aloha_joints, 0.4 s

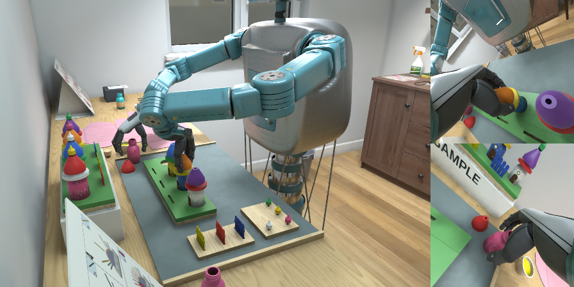R joints 74 27 -83 89 35 -70 69, 589 -107 58, 0 0 -100, 100 0 0, 62, tips 15 8 124, 21 85 125, 4 85 125. L joints 85 32 -86 65 120 -91 -103, 491 181 109, -3 -3 -100, 69 72 -4, 39, tips 16 -20 124, 21 -73 125, 4 -74 125. Torso joints 295. Base. Camera 753 1012 520, -37 -85 -37, -92 40 -1
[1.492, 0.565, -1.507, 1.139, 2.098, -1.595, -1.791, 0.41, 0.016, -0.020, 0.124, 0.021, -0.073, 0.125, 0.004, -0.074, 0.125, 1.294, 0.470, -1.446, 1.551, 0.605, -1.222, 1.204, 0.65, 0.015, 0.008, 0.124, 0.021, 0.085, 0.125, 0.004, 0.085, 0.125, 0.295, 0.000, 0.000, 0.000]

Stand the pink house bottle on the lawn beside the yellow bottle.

[1.496, 0.545, -1.509, 1.116, 2.093, -1.624, -1.825, 0.25, 0.018, -0.048, 0.116, 0.021, -0.053, 0.120, 0.005, -0.063, 0.122, 1.294, 0.473, -1.446, 1.554, 0.604, -1.222, 1.205, 0.65, 0.016, 0.007, 0.124, 0.021, 0.085, 0.125, 0.004, 0.085, 0.125, 0.295, 0.000, 0.000, 0.000]
